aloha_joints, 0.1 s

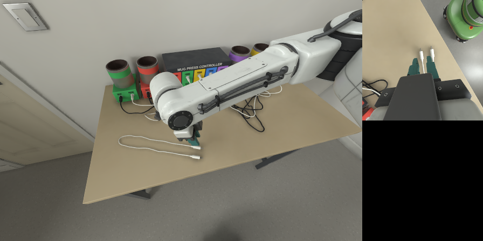R joints 33 93 -104 129 94 -96 -151, 695 76 98, -15 -34 -93, -91 41 -1, 23. Torso joints 434. Base. Head -14 54. Camera 513 177 495, 56 -15 -81, -25 -97 0
[0.579, 1.629, -1.821, 2.248, 1.642, -1.676, -2.629, 0.24, 0.434, 0.000, 0.000, 0.000, -0.252, 0.949]

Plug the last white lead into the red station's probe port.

[0.585, 1.614, -1.841, 2.242, 1.616, -1.669, -2.637, 0.24, 0.434, 0.000, 0.000, 0.000, -0.254, 0.950]
